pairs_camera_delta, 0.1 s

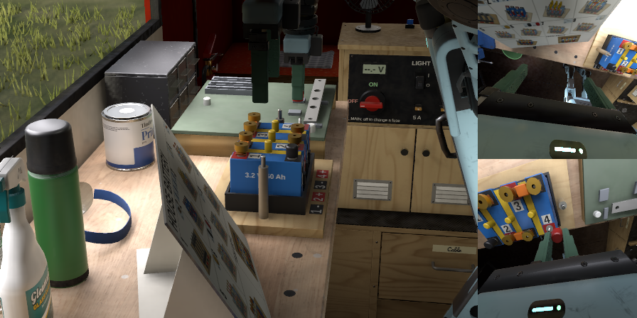R 118 -134 1560, 2 92 39, 17 -39 91, 21. L 39 -110 1102, 2 92 39, 17 -38 91, 110. Base. Camera 669, -2 -92 -39

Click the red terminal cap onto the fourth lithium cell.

R: position x=+1 y=+8 z=-16 rotation rx=-0.3 ry=+0.0 rz=+0.0 grip=-21 | L: position x=+0 y=-1 z=+0 rotation rx=+0.0 ry=+0.0 rz=+0.0 | base forward=+0 left=+0 turn_left=+0.0
